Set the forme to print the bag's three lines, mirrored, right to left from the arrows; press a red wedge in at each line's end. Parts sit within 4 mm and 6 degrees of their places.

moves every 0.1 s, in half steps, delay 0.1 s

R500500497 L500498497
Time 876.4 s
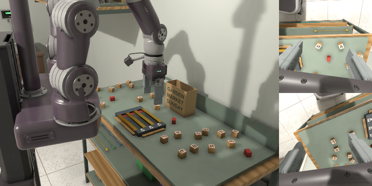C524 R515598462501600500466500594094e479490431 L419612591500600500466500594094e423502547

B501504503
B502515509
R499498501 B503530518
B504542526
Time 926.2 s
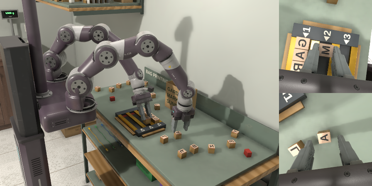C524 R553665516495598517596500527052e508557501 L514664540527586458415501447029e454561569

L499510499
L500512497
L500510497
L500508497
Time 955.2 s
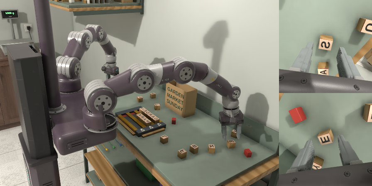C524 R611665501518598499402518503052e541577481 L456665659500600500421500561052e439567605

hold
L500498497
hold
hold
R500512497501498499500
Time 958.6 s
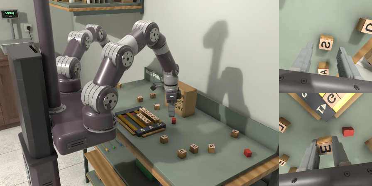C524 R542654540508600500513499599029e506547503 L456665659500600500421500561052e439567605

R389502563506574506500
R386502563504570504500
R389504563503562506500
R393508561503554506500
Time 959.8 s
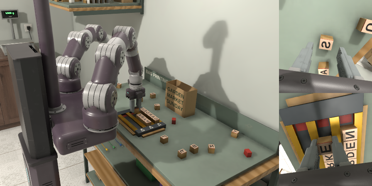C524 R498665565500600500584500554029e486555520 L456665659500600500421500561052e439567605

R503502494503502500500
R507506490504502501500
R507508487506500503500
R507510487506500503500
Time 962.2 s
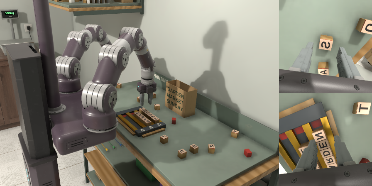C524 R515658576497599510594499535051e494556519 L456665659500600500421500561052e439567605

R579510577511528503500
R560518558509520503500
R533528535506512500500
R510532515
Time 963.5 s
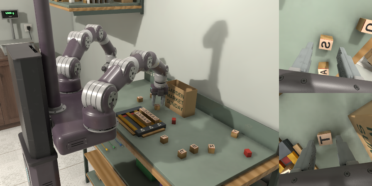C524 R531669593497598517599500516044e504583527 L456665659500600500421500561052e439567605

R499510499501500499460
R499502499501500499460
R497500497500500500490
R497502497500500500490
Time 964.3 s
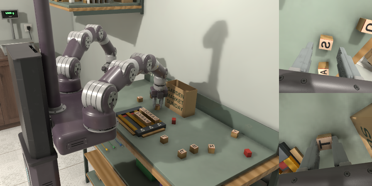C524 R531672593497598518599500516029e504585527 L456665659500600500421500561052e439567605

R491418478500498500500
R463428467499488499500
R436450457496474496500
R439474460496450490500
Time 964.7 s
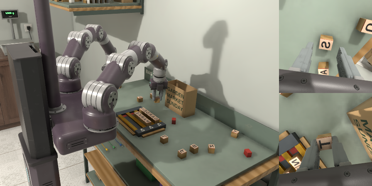C524 R528658589498598518598499520029e501569523 L456665659500600500421500561052e439567605

R456488471494426489500
R469496478493416487500
R474498481493414487500
R476498482493414487500
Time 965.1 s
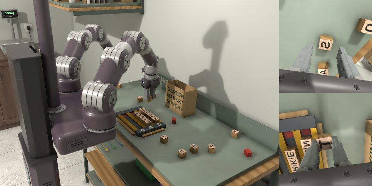C524 R517654583499599513577492564029e495560521 L456665659500600500421500561052e439567605

R476498482491414489500
R477498483491414492500
R479498485491414492500
R480498483491414494500
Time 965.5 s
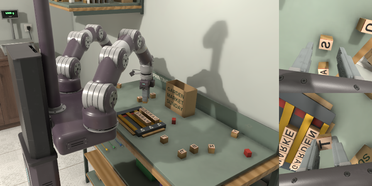C524 R512654580501600507522493597029e492558521 L456665659500600500421500561052e439567605

R480498483490414496500
R480498483490414496500
R480498486490414496500
R480498486489414497500
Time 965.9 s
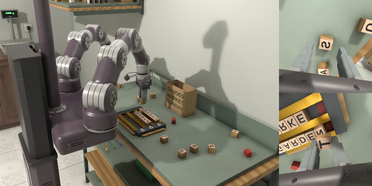C524 R508654577503600501459500591029e489557522 L456665659500600500421500561052e439567605

R480500483489414500500
R477500483487414502500
R477500483487414502500
R477500483487414504500
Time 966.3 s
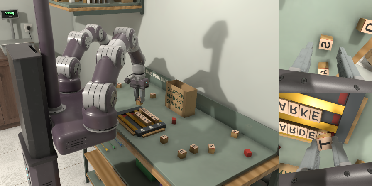C524 R504655574506600495412507547029e486557522 L456665659500600500421500561052e439567605

R477502483486416506500
R476504482486414506500
R474508481486418506500
R481520485489432506500
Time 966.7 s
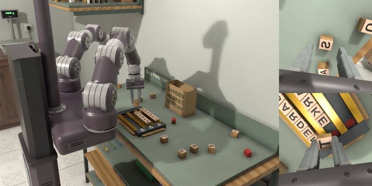C524 R499655571508599489401506484029e482557523 L456665659500600500421500561052e439567605

R490534490492448506500
R497540494496470504500
R500536497
R500520497
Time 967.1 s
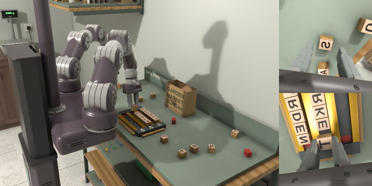C524 R496662569509599485415500447029e481561525 L456665659500600500421500561052e439567605

hold
hold
hold
R500498497500500497500
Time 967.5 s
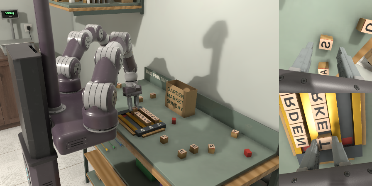C524 R496665569509599486415500447029e481562526 L456665659500600500421500561052e439567605

R500500494 L500500497500500500492
R501506493500500497500 L499506496
R501510493 L499514496
R501512493 L499520496501498501500
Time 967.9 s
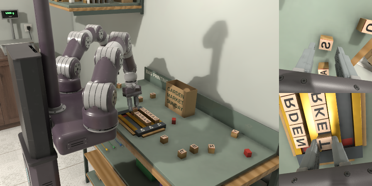C524 R496665569511598486415501447029e481563526 L456666659500600500421500561044e439568605

R501514493 L499524496
R503512494 L499522496
R503506494 L500516497
L500510497
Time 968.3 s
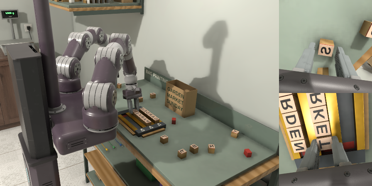C524 R497669568511598485415501447029e481564527 L456671658500600500420500561044e440571606

R501500496500500500510 L500506497500500500460
R500498497500500500507 L499502499500500500460
L499498499500500500471
R499498499
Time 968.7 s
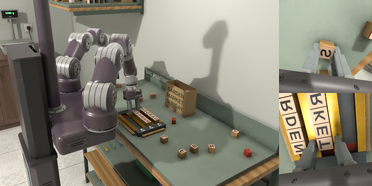C524 R497669567511598485415501447037e481564527 L456673658500600500420500561029e440573607

R499496499 L500496497
R500480497 L500482497
R503462494501502499500 L500460497
R518452479503512500500 L500436492500496500500
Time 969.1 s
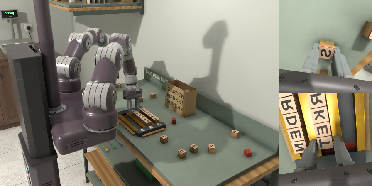C524 R497668568511598485415502447036e481563526 L456672659500600500420500561029e440572606

R539454460504524499500 L505422480500490500500
R568468438507540496500e541454467 L520434442500484500500e500470486
R591482421508554494516e529476481 L535456403500478500500e518432445
R599492412510566496500e562470454 L543476381500472500500e514454469
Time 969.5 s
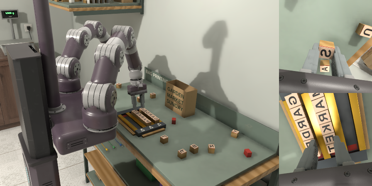C524 R506659560510599487407505463036e486553520 L458659653500600500416500555029e440561600

R602496409511574494500 L543484375499468501500
R600498411511580494500 L543490375500466500500
R598498414510584496500 L543492375499466499500
R598498414510586496500 L543494378497464500500
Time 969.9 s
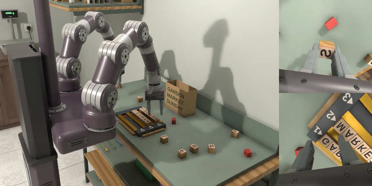C524 R528658541507599491402508515052e500548509 L467655628500600501406499535029e445547585

R599498412510588496500 L545496376497460500500
R599500412508588497500 L543498375497460500500
R599500412507588498500 L543498375499460499500
R600502411507584498500 L543500375499460499500
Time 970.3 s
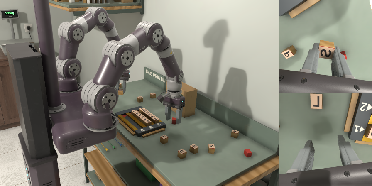C524 R549658523504600495431506572052e513547496 L477654602499600501400499507029e450541572

R602502412504580499500 L545500376499460499500
R600502414504572499500 L545500376497462500500
R599502415503564500500 L543500378497464500500
R587508425503550500500 L542502376499466499500
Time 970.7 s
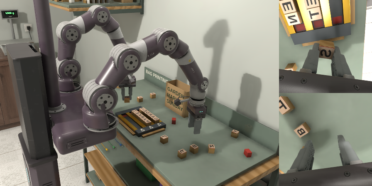C524 R571658504501600498483502599052e526552484 L487654576499600501402500478029e455538557

R568514441503536500500 L543502378499468499500
R539526465501520499500 L543504378497472500500
R514532488 L541508383497474500500
R500522500 L531520405497480497500
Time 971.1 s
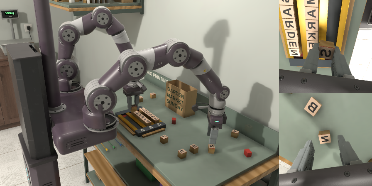C524 R585662491500600501512499599052e534560476 L496655550499600502410500456029e460539544

R497506503 L522532435497488497500
L511538466
L503536489499498499500
L499524499
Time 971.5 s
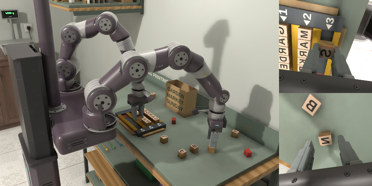C524 R586665491500600500512500599052e535562477 L502661535499600501415500447029e467544536

L497508500
hold
hold
hold
hold
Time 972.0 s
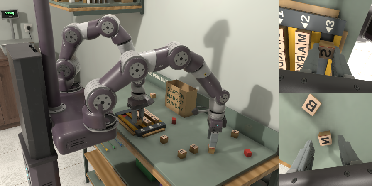C524 R586665491500600500512500599052e535562477 L502664535500600500415500447029e468546536

L497500503
R497498503
L496500501
hold
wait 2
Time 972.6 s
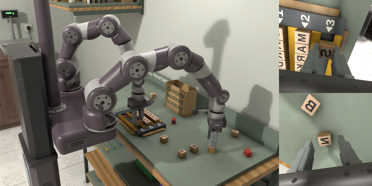C524 R586665492500600500512500599052e535562477 L502665535500600500415500447029e468546536

L501504493499500499500
L504510487497500497500
L504512490
L501512496
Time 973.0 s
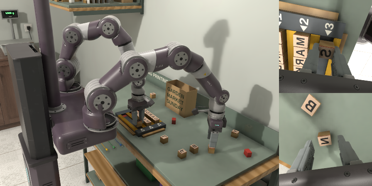C524 R586665492500600500512500599052e535562477 L503666533501600499415500447029e469547535

L500512497
L500512497
L500510497
L501508496
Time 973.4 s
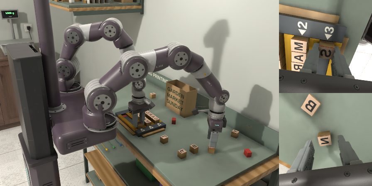C524 R586665492500600500512500599052e535562477 L503669533501600499415500447029e471550535

hold
L499500499500500500510
L497498500499500499507
hold
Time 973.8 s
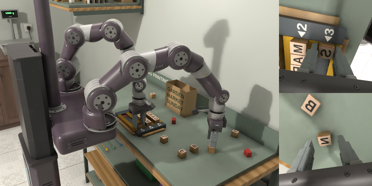C524 R586665492500600500512500599052e535562477 L504670532501600499415500447039e472551534

hold
L497496500500500500500
L497480500
L497462503
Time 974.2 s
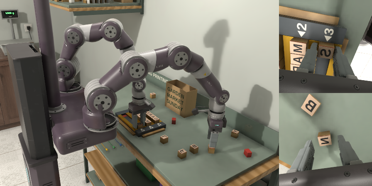C524 R586665492500600500512500599052e535562477 L503669532501600499415500447036e472550534

R497496500 L486452523500504500500
L471454547500510500500
L452468579500518500500
L438484604501524501516
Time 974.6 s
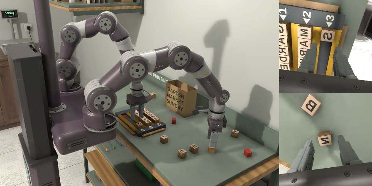C524 R586665492500600500512500599052e535562477 L500660539502600499413501451036e465543537

L430492616501528501500
L430494618501532501500
L428496617501534501500
L428498617501536501500
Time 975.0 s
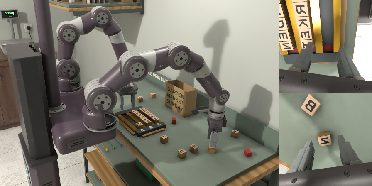C524 R586665492500600500512500599052e535562477 L486658563501600498404501471052e457539551

L428498617503538500500
L430500618504540501500
L428500617504540501500
L428500617503540503500
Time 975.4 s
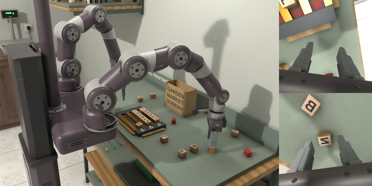C524 R586665492500600500512500599052e535562477 L471658588501600498400501499052e449539565

L428500617503540503500
L430500618504540501500
L430502618503540500500
L430502616501538501500
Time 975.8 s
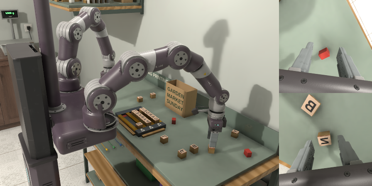C524 R586665492500600500512500599052e535562477 L457658613501600499404501528052e440542579

L430502616503536503500
L430502616504532501500
L430502616503530500500
L432504613501526501500
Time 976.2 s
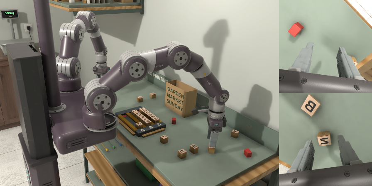C524 R586665492500600500512500599052e535562477 L442658638501600499414501551052e432549592

L439508600503522503500
L449512584504516501500
L470524546503508500500
L488534516
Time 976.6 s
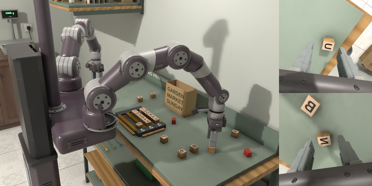C524 R585665492501600500512500599052e535562477 L430661658500600499422501563052e425560603

L497524500
hold
hold
hold
